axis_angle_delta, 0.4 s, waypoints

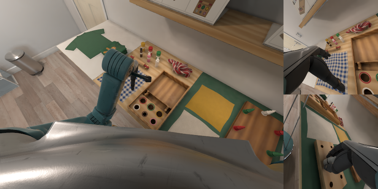R -30 -431 41, 5 -6 -100, 99 13 4, 20, tips 15 29 124, 24 63 126, 6 65 125. L 403 73 238, 0 0 -100, -100 0 0, 96, tips 15 12 123, 21 -106 124, 4 -106 125. Base. Camera 115 6 630, 45 4 -89, 10 -100 0

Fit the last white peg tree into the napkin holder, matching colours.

right position: 0.0 0.0 0.3; gripper: 0.3; thumb: 0.1 0.5 -0.1; index: 0.0 -0.3 -0.1; middle: 0.0 -0.2 0.0
